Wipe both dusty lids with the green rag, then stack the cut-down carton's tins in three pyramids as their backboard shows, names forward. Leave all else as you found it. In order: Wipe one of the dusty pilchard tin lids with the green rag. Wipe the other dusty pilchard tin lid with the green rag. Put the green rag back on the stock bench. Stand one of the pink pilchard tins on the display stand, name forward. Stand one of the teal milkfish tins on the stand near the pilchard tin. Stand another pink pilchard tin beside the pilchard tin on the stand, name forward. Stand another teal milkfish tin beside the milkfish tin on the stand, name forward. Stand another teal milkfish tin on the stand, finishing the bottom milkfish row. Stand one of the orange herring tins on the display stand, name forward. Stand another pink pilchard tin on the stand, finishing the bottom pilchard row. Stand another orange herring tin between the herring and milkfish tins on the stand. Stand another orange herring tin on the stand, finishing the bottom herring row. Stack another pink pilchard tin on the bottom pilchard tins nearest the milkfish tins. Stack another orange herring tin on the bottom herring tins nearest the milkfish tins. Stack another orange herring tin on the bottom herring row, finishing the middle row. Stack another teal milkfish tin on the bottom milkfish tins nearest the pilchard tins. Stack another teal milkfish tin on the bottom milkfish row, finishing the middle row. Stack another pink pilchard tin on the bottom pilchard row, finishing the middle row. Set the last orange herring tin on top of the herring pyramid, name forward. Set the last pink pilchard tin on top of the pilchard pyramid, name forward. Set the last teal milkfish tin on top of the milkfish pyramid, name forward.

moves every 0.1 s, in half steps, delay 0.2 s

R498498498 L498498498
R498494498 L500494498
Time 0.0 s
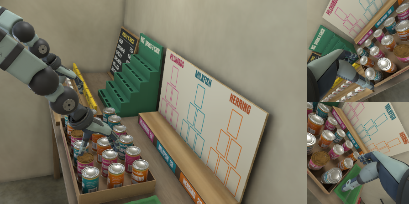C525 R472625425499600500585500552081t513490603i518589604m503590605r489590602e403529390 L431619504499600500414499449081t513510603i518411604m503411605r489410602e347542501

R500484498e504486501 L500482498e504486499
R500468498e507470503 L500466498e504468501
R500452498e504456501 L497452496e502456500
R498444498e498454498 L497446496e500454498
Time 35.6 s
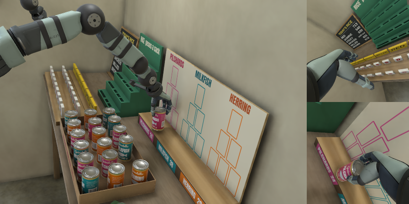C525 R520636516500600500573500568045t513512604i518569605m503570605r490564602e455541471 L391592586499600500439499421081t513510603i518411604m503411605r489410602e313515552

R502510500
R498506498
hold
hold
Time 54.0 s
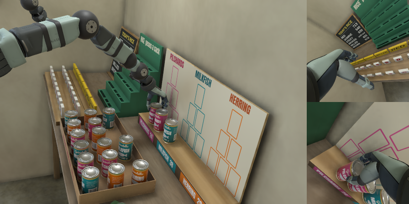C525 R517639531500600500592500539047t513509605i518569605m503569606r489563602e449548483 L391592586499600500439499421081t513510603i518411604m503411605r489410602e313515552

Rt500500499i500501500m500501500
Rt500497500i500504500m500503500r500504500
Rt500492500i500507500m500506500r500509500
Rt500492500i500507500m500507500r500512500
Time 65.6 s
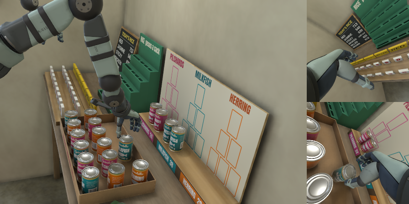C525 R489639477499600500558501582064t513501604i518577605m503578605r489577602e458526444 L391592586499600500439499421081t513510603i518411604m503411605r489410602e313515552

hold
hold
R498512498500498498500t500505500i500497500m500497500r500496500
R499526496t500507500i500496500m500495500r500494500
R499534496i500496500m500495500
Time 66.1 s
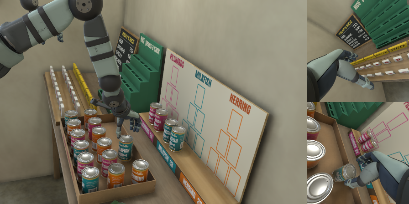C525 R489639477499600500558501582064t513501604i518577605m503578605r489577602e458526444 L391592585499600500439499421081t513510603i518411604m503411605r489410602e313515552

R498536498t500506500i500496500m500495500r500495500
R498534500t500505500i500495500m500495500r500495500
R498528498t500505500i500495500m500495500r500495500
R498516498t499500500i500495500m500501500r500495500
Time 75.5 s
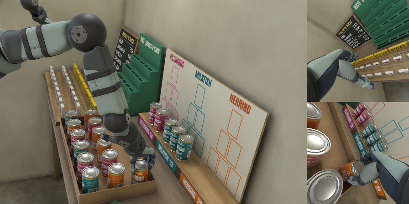C525 R505650441499600500562501579046t513510605i518568605m503569605r489563602e464540420 L391592585499600500439499421081t513510603i518411604m503411605r489410602e313515552

R517414493500516498500
R548432483502530498500
R578464473500542500500
R599488467500546500500
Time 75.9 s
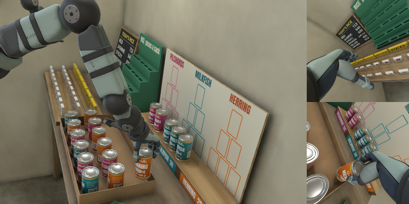C525 R508635440500600500568500574046t513510605i518568605m503569605r489563602e460530422 L391592585499600500439499421081t513510603i518411604m503411605r489410602e313515552

R604498468500548500500
R603500472500548498500
R600500479500546498500
R593500494500536498500
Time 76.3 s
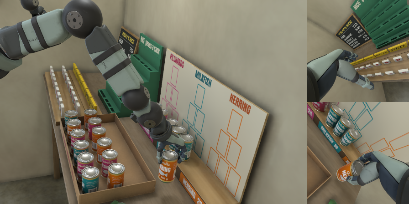C525 R529634433499600500588501547046t513510605i518568605m503569605r489563602e461532422 L391592585499600500439499421081t513510603i518411604m503411605r489410602e313515552

R581504509500526498500
R562504517500514498500
R540504517
R520500510
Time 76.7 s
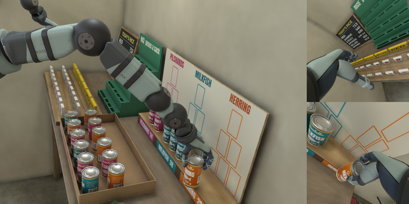C525 R548635433500600500597500524046t513510605i518568605m503569605r489563602e466543425 L391592585499600500439499421081t513510603i518411604m503411605r489410602e313515552

hold
R498494500
hold
hold
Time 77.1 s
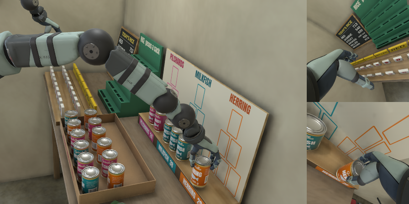C525 R553636434500600500597500523046t513510605i518568605m503569605r489563602e468549427 L391592585499600500439499421081t513510603i518411604m503411605r489410602e313515552

hold
R509498504
R518500509
R520504510
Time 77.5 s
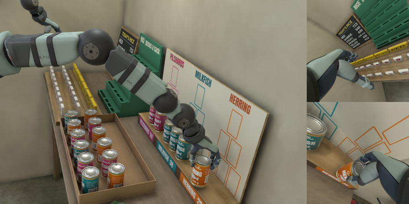C525 R553636435500600500597500524046t513510605i518568605m503569605r489563602e468550427 L391592585499600500439499421081t513510603i518411604m503411605r489410602e313515552

R516506509
R507510505
R500510502
R496504499
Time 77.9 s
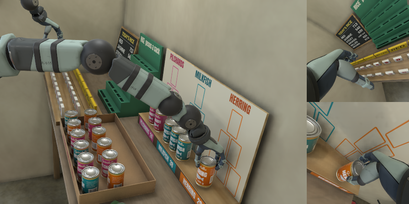C525 R558637436500600500597500524046t513510605i518568605m503569605r489563602e470556428 L391592585499600500439499421081t513510603i518411604m503411605r489410602e313515552

Rr501497500
hold
hold
R496498501t500518497i499489499m501493499
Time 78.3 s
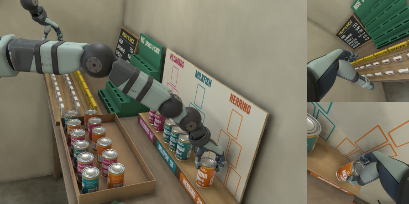C525 R558639436500600500597500523046t513510605i518568605m503569605r490563602e470559429 L391592585499600500439499421081t513510603i518411604m503411605r489410602e313515552

R496496501t500506500i500496500m500498500r500499500
Rt500499500i500501500m500501500r500501500
hold
Ri500501500m500501500r500502500
Rt500499500i500501500m500501500
Rt500497500i500503500m500503500r500504500
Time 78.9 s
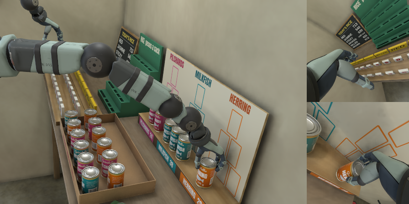C525 R558639437500600500597500524049t513508605i518570605m503571605r489564602e470558429 L391592585499600500439499421081t513510603i518411604m503411605r489410602e313515552

Rt500493500i500507500m500506500r500508500
R494496499t500493500i500507500m500507500r500512500
R494494499i500504500m500504500r500510500
Rt500499500
hold
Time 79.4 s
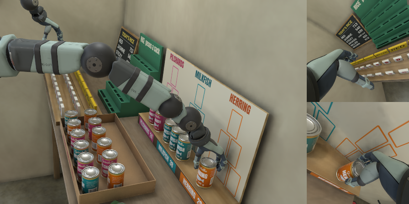C525 R558639437500600500597500524061t513503605i518576606m503576606r489572603e470558429 L391592585499600500439499421081t513510603i518411604m503411605r489410602e313515552

hold
R496472499
R491448496
R463436489
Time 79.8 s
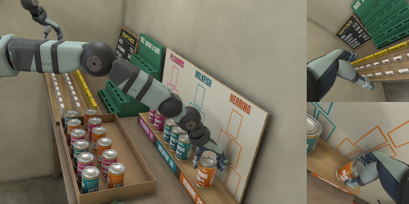C525 R558638436500600500597500524063t512501605i518577606m503578606r489578602e470558429 L391592585499600500439499421081t513510603i518411604m503411605r489410602e313515552

R431444483500502500500
R404464496e464396501
R390488521500504500500
R391504549500506500500
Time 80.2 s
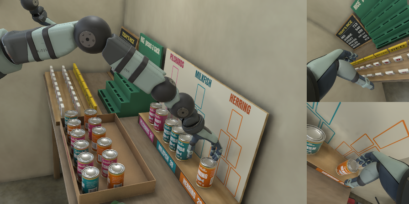C525 R549627435501600500597499523063t512501605i518577606m503578606r489578602e466542426 L391592585499600500439499421081t513510603i518411604m503411605r489410602e313515552

R397510569500506502500
R401512578500506502500
R403512578500508502500
R403510578500508502500
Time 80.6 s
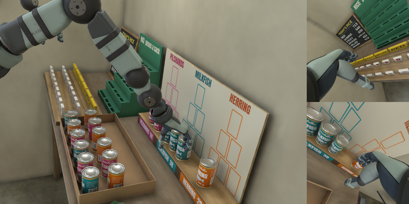C525 R527627446501600500598499520063t512501605i518577606m503578606r489578602e458526432 L391593586499600500439499421081t513510603i518411604m503411605r489410602e313515553

R403510578500506500500
R403510578500506500500
R403510578500508500500
R403510578500508500500
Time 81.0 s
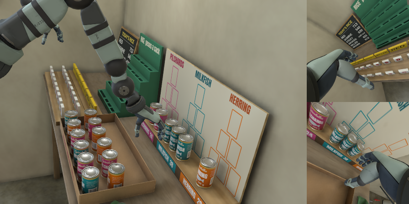C525 R507630462501600500599499515063t512501605i518577606m503578606r489578602e453519444 L391592585499600500439499421081t513510603i518411604m503411605r489410602e313515552

R403510578500508502500
R405510577500508502500
R405510577500508500500
R405510577500506500500
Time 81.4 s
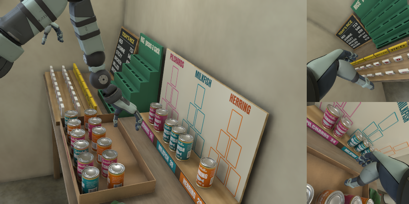C525 R487632479500600500600500509063t512501605i518577606m503578606r489578602e445518462 L391593586499600500439499421081t513510603i518411604m503411605r489410602e313515552

R405510577502506500500
R410510572502506500500
R419512566
R440518548
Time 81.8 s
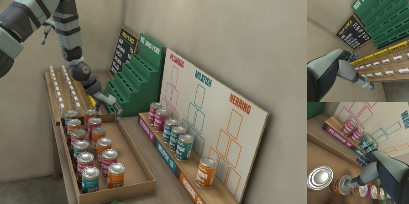C525 R469634493500600500600500505063t512501605i518577606m503578606r489578602e430520481 L391593586499600500439499421081t513510603i518411604m503411605r489410602e313515552

R465522527
R486516511e502518512
R496508503e515510501
Re514504497
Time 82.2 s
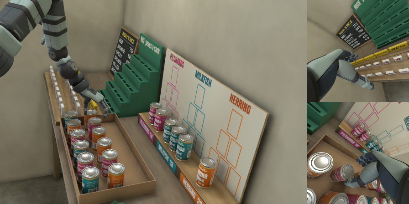C525 R455639504500600500600500504063t512501605i518577606m503578606r489578602e420524490 L390593586499600500439499421081t513510603i518411604m503411605r489410602e313515552

hold
hold
hold
hold
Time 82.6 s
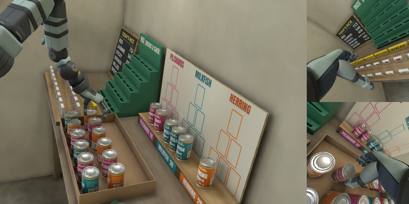C525 R455639505500600500600500504063t512501605i518577606m503578606r489578602e421525490 L391592586499600500439499421081t513510603i518411604m503411605r489410602e313515552

hold
R503502495
hold
hold
R500502498i500501500
